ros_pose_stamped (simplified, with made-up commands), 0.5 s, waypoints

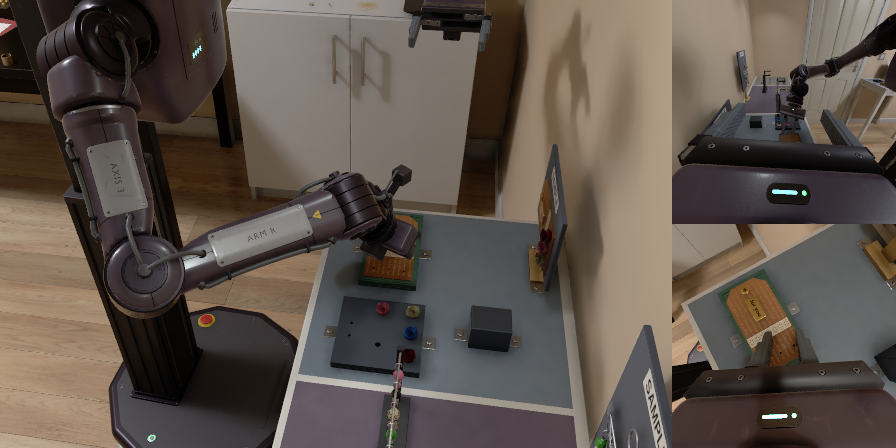R 480 -84 61, 24 51 -83, 92 -38 3, 33. L 514 174 325, -3 -100 -7, -100 3 -5, 110. Camera 572 -943 893, -17 72 -67, 98 22 -2
right_pose: {position: {x: 0.4796, y: -0.0835, z: 0.0613}, orientation: {x: -0.793, y: -0.533, z: -0.253, w: 0.152}}
right_gripper: {position: 0.0326}
left_pose: {position: {x: 0.5135, y: 0.1736, z: 0.3248}, orientation: {x: 0.497, y: -0.536, z: 0.487, w: 0.478}}
left_gripper: {position: 0.1100}

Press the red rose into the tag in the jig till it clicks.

right_pose: {position: {x: 0.5099, y: -0.2079, z: 0.0610}, orientation: {x: -0.918, y: -0.217, z: -0.325, w: 0.064}}
left_pose: {position: {x: 0.5135, y: 0.1736, z: 0.3247}, orientation: {x: 0.497, y: -0.536, z: 0.487, w: 0.478}}
